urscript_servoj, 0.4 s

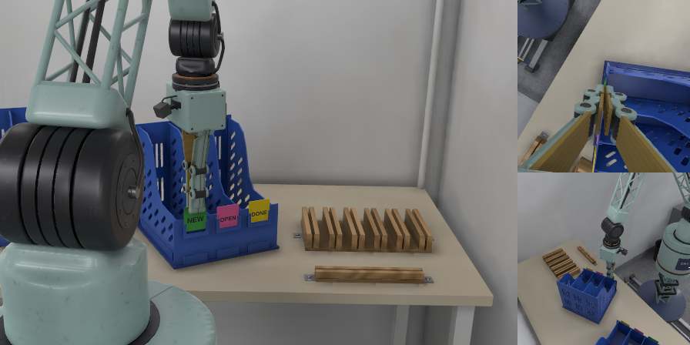R joints 65 34 125 0 21 -126, 291 -552 144, 0 0 -100, 88 -48 0, 0. Torso joints 219. Base. Camera -585 537 693, 52 -79 -33, -83 -56 3
servoj([1.1298, 0.6013, 2.1818, 0.0003, 0.3610, -2.1978])
rq_move(254)
set_torso([0.219])
set_base([0.000, 0.000, 0.0000])

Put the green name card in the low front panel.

servoj([1.1301, 0.6200, 2.1859, -0.0018, 0.3358, -2.1962])
rq_move(255)
